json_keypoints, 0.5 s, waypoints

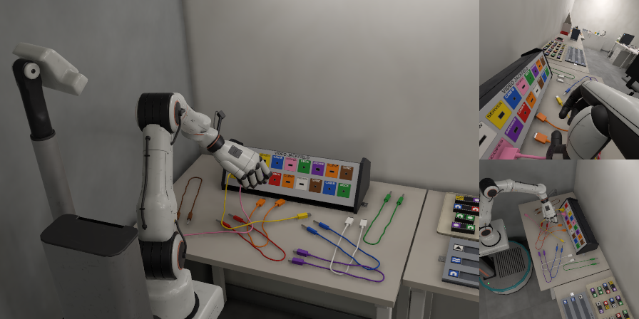R 652 -18 114, 34 -6 -94, -15 -99 1, 16, tips 24 40 155, 24 94 157, 9 61 105, -14 57 94, -31 55 84. Base. Camera -918 -698 1178, 79 36 -50, 38 -92 -7
{"arm": {"points": [611.5, -11.1, 226.7, 654.9, -0.6, 113.9, 649.4, -36.3, 114.3], "thumb": [24.3, 40.1, 155.0], "index": [24.1, 93.6, 156.8], "middle": [8.6, 61.3, 104.9], "ring": [-13.9, 57.0, 93.8], "little": [-30.5, 55.3, 84.4]}, "base": [0.0, 0.0, 0.000]}

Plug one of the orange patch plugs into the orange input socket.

{"arm": {"points": [608.9, -10.7, 225.0, 653.8, 0.2, 112.8, 648.4, -35.2, 112.9], "thumb": [24.4, 40.2, 155.1], "index": [23.7, 93.6, 156.7], "middle": [8.3, 61.9, 104.7], "ring": [-14.0, 57.0, 93.9], "little": [-29.9, 55.0, 83.9]}, "base": [0.1, 0.1, 0.001]}
